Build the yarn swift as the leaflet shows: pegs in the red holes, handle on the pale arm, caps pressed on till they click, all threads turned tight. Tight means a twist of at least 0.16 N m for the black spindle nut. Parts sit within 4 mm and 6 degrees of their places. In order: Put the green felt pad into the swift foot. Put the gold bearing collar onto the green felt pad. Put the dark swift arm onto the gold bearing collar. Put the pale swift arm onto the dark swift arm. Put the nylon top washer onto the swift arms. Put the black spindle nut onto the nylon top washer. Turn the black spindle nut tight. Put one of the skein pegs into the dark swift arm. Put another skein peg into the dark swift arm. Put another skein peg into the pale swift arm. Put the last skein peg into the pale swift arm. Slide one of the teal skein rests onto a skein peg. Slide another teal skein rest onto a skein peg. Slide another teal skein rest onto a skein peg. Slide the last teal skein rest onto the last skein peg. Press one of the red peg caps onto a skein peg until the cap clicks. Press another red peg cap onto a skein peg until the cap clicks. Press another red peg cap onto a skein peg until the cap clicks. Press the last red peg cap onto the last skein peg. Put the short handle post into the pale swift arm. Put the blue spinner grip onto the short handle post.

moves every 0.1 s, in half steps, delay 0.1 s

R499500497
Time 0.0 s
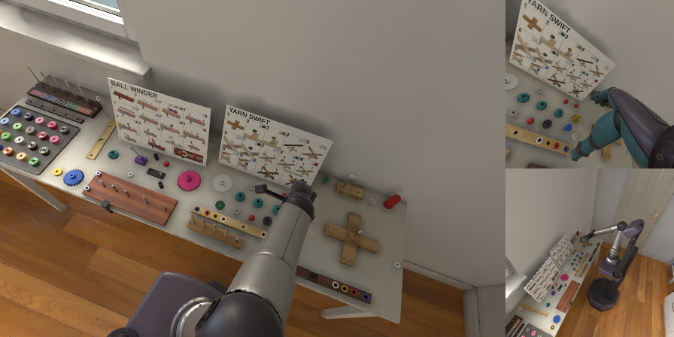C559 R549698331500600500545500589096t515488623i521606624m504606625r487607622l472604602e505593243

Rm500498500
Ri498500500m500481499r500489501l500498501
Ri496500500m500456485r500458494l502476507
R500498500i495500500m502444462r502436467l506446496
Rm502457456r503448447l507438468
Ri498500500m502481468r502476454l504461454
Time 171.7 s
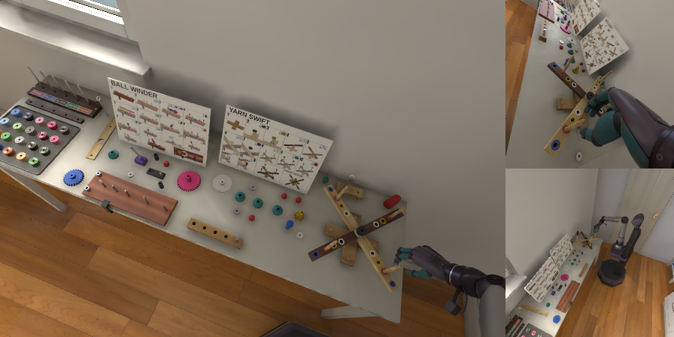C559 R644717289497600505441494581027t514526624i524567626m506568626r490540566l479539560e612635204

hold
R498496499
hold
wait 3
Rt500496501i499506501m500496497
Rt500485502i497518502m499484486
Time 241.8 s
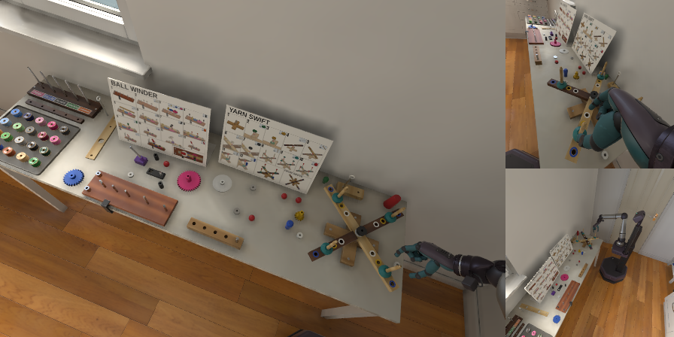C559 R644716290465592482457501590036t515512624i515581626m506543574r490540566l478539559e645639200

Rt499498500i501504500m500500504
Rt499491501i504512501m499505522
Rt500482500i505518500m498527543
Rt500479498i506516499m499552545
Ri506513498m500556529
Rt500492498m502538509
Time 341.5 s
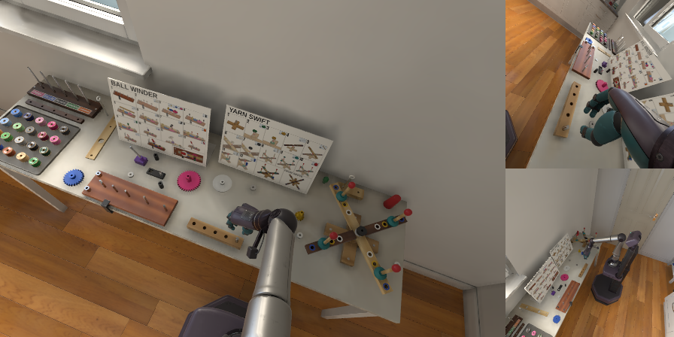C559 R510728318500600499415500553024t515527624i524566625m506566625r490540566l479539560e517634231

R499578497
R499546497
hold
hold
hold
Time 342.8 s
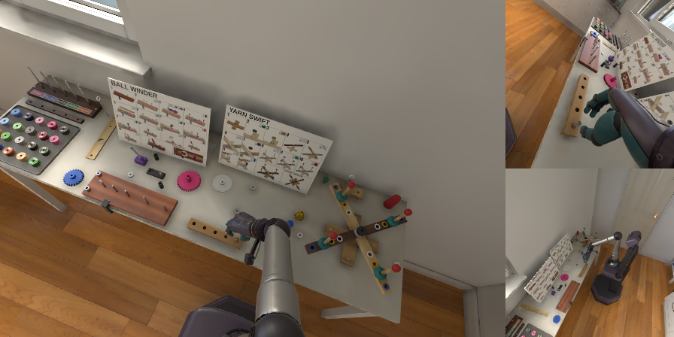C559 R510743317500600500415500553024t515527624i524566625m506566625r490540566l479539560e523636239

R501512498
R502526497
R502538497
R501542498
R501540498
R499532497
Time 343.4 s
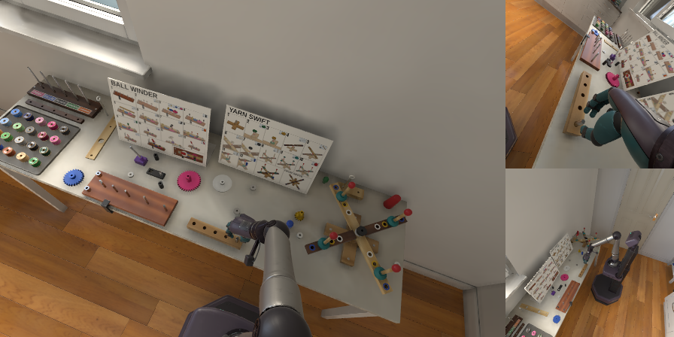C559 R511748317500600499415500553024t515527624i524566625m506566625r490540566l479539560e526636243

R499520497
hold
R501504498
R501504498
R501508498
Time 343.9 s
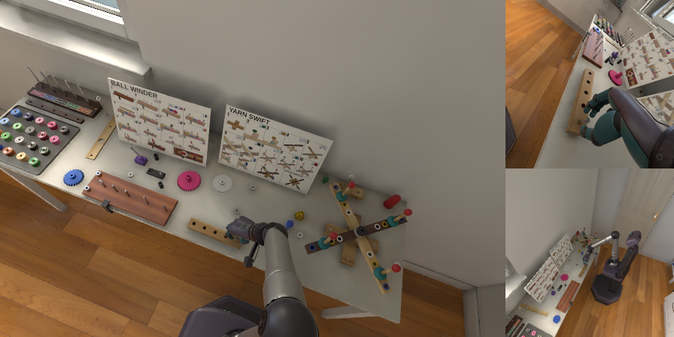C559 R510753317500600500415500553024t515527624i524566625m506566625r490540566l479539560e529637246

R501512498
R501510498
hold
hold
Rt500505500i500495500m500496500
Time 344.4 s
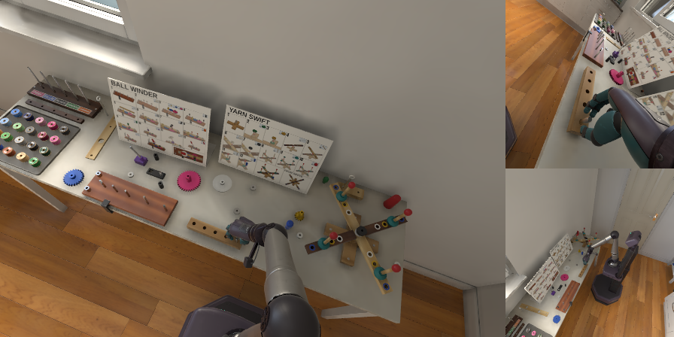C559 R510755317500600499415500553024t515527624i524566625m506566625r490540566l479539560e530638247

hold
Rt500505500i500494500m500496500
Rt500504500i500494500m500496500
Rt500504500i500494500m500496500
Rt500504500i500494500m500496500
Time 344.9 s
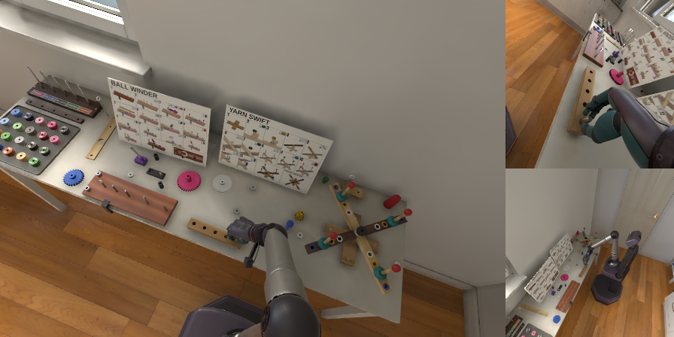C559 R511755317500600500415500553013t515533624i524560626m506561625r490540566l479539560e530638247

Rt500504500i500494500m500495500
Rt500501500i500497500m500496500
Rt500499500i500500499m500495500
Rt500505498i499497498m500499499
Rt501508498i499496499r500500497l500500498
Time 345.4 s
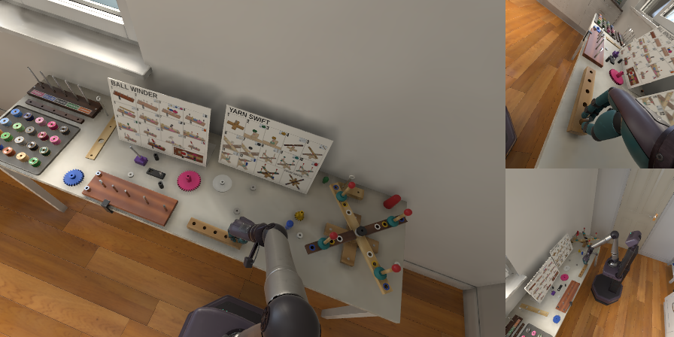C559 R510755317500600500415500553005t515535625i524554626m506556626r490540566l479539560e530638247

Rt500507498m500501499
Rt501505499l501500497
Rm500498499r500500497
Rl500501498
hold
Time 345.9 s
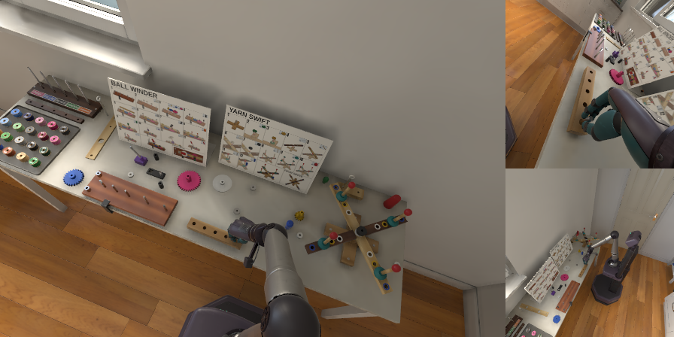C559 R510755317500600500415500553004t515536624i524554626m506557625r490540562l479539556e530638247

hold
R501490498
R501478498r499501499l500500499
R501458498
R501438498
R504416498
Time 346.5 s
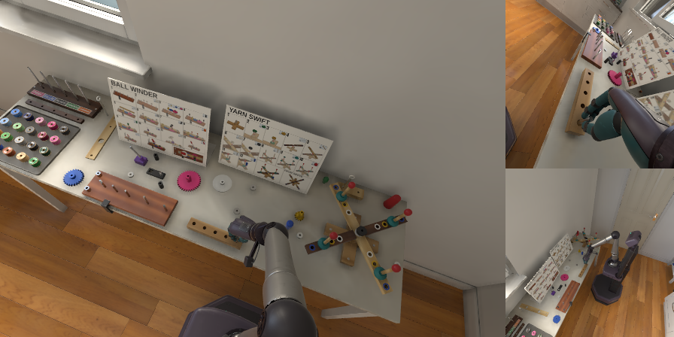C559 R511751317500600500415500553004t515536624i524553626m506557625r490541560l478540555e528637245

R515402497500504500500
R547402500500516500500
R582412499500530500500l501500500
R613430502500542500500t501506498i499496498
R627446501500546500500r500501499l501501499
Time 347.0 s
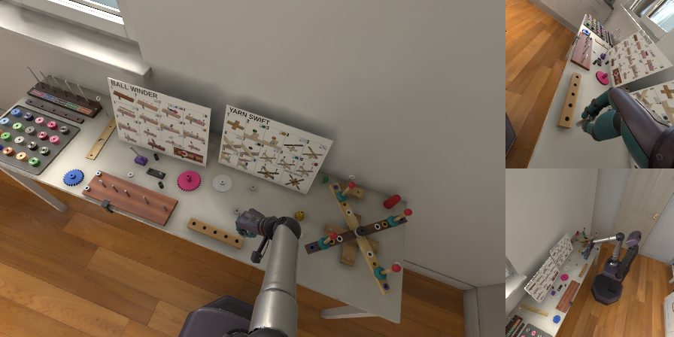C559 R518733318500600500421500561004t515536624i524554626m506557625r490541560l478540555e519635234

R634456493500548500500r500501498
R633458483500550500500m500497499
R632460473500552500500l500500499
R630460465500552500500
R628462460500550500500
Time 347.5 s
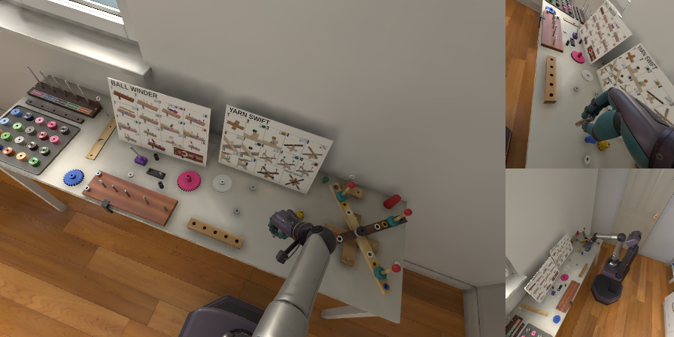C559 R545724315500600500446500584003t515537624i524553625m506557625r490542559l478541553e517634230

R626462456498550499500
R625460453498550499500
R624460450498552499500
R626460449501552498500
R624462448501552498500
